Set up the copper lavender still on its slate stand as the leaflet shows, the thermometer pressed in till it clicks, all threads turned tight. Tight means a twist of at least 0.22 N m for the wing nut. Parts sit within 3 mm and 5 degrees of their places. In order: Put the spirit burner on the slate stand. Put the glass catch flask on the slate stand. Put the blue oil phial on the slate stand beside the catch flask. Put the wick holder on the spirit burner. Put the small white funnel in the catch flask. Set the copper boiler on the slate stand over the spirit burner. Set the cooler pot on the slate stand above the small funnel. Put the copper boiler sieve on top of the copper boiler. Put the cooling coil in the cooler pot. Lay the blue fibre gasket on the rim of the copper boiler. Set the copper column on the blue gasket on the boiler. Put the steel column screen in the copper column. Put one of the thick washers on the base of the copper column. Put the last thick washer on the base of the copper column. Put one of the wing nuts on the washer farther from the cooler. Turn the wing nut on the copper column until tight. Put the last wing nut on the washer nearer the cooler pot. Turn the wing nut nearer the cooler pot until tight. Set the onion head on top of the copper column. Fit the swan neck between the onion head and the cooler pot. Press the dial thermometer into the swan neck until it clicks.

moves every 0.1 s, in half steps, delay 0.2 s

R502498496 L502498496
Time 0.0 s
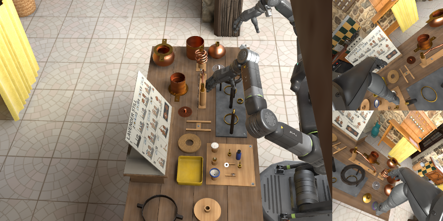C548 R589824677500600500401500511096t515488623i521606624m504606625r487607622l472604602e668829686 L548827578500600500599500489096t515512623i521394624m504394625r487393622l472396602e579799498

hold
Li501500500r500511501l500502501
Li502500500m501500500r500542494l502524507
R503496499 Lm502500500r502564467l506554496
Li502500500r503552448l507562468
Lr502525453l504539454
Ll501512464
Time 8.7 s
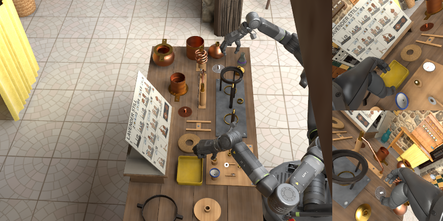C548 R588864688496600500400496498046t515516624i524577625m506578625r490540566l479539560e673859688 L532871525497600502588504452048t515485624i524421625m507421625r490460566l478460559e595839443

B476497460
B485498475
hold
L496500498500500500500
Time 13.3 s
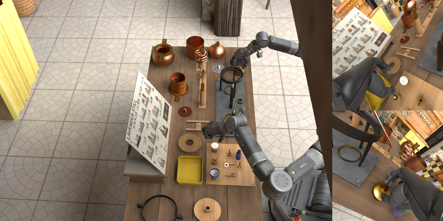C548 R587896686497600500400497508028t515525624i524568625m506568625r490540566l479539560e687873682 L538872539497600502582504444048t515485624i524421625m507421625r490460566l478460559e593839453

Rt500503500i500496500m500496500
Rt500503500i500496500m500496500
Rt500504500i500496500m500496500
Ri500496500m500496500
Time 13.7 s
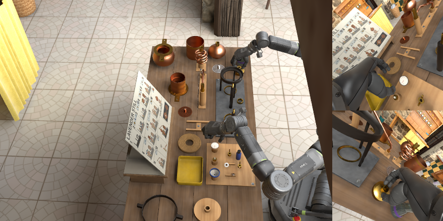C548 R587896686497600500400497508021t515527624i524563625m506564625r490540566l479539560e687873682 L538872539497600502582504444048t515485624i524421625m507421625r490460566l478460559e593839453

Rt500499500i500496500m500496500
Ri500501500m500496500
Rm500496500
Rm500496500
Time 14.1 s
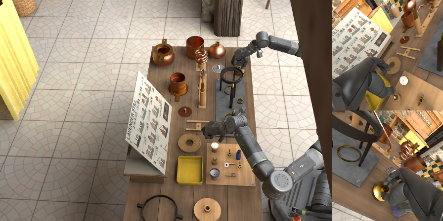C548 R587896686497600500400497508018t515527624i524561626m506559625r490540566l479539560e686873682 L538872539497600502582504444048t515485624i524421625m507421625r490460566l478460559e593839453

Rt500506499i500496499m500499499
Rt501512498i499493499m500497498r500500497l500500498
Rl501500497
Rt501511497m500496498r500500497
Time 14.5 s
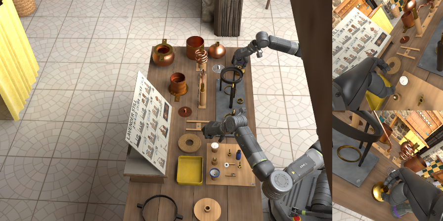C548 R587896686497600500400497508015t515528624i524560625m506558625r490540565l478539559e686873682 L538872539497600502582503444048t515485624i524421625m507421625r490460566l478460559e593839453

Rt501512497i499493498m500495498r500500497l501501497
Rt501514496i499492497m500494497r500500497
Rl500500498
Rt501515496i498491497m500493497r500500497l500500498
Rl500500498
hold
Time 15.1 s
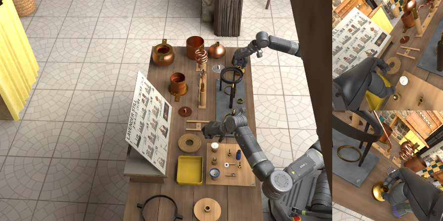C548 R587896686497600500400497508014t515529624i524560625m506557625r490540560l479540554e687873682 L538872539497600502582503444048t515485624i524421625m507421625r490460566l478460559e593839453

Rr500501498l500501498
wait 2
R503490499r500501499l500501499
R505482498
R515470497
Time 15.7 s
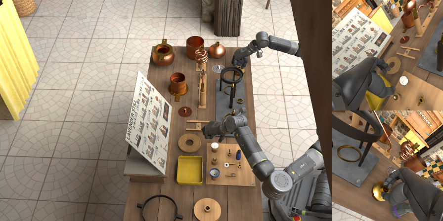C548 R587896686497600500400497508014t515529624i523560625m507557625r490541557l478541552e686873682 L538872539497600502582503444048t515485624i524421625m507421625r490460566l478460559e593839453

R529462493r499501499
R546446481t502517495i499491497
R555432468t502519494i499490497m499492497r500501499e537470515
R553426447t502521493i498489496
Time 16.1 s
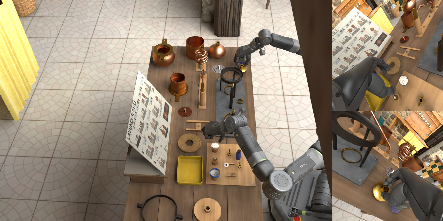C548 R594887683496600500400496508014t515529624i524560625m507557625r490542556l478542551e690871683 L538872539497600502582503444048t515485624i524421625m507421625r490460566l478460559e593839453

R543430430t502522493i498488496m499491496
R529436414
R519444404
R505454396
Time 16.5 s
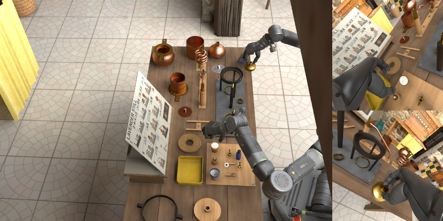C548 R601875671496600500400496508014t515530624i524560626m506557625r490543556l478542551e694865685 L539872539497600502583504444048t515485624i524421625m507421625r490460566l478460559e593839454

R497460394
R491466393
R487472391
R482476393
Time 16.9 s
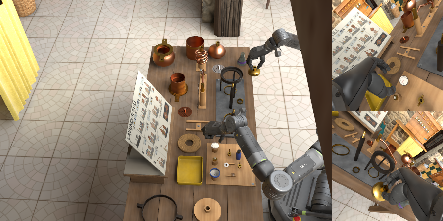C548 R600866646496600500400496508014t515530624i524560626m506557625r490543556l478542551e681863683 L538872539497600502583503444048t515485624i524421625m507421625r490460566l478460559e592839454

R477478393
R475480392500498500500e416466463
R473484393e425450463
R472486395e431442459
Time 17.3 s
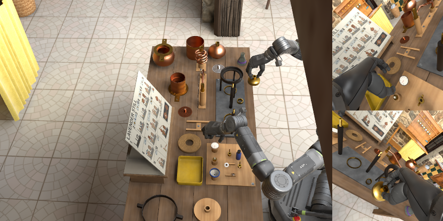C548 R596863626497600500400497508014t515530624i524560626m506557625r490543556l478542551e662859676 L538872539497600502582503444048t515485624i524421625m507421625r490460566l478460559e593839454

R469492396e428454448
R464496400e426472439
R457506405e427488432
R452516420e439498436
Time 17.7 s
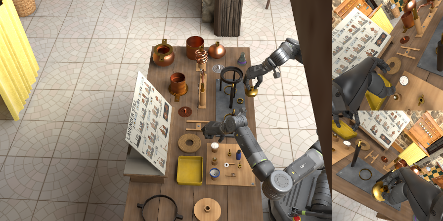C548 R588861602497600501400497508014t515530624i524560626m506557625r490543556l478542551e647849666 L538872539497600502583503444048t515485624i524421625m507421625r490460566l478460559e593839454

R449528442e458508451
R447540468
R445554489
R444568502
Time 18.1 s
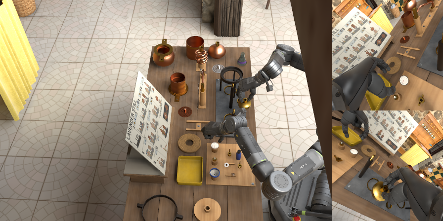C548 R578867591497600501400497508014t515530624i524560626m506557625r490543556l478542551e637850654 L538872539497600502583504444048t515485624i524421625m507421625r490460566l478460559e593839454

R447574506
R461572506e499552488
R479562505
R494542503
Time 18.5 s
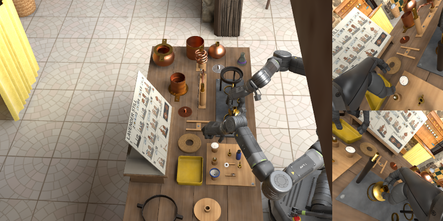C548 R566884591497600500400497507014t515530624i524560626m506557625r490543556l478542551e636859651 L538872539497600502582503444048t515485624i524421625m507421625r490460566l478460559e593839454

R501526503
R503510504
hold
Rt503521493i497487495
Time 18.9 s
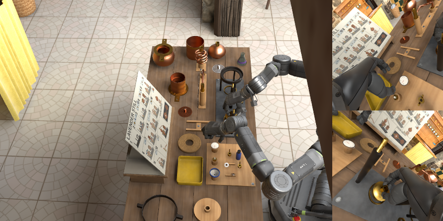C548 R566889592497600500400497507014t515530624i524560626m506557625r490543556l478542551e637864652 L538872539497600502582504444048t515485624i524421625m507421625r490460566l478460559e593839454

R502498501
hold
hold
hold
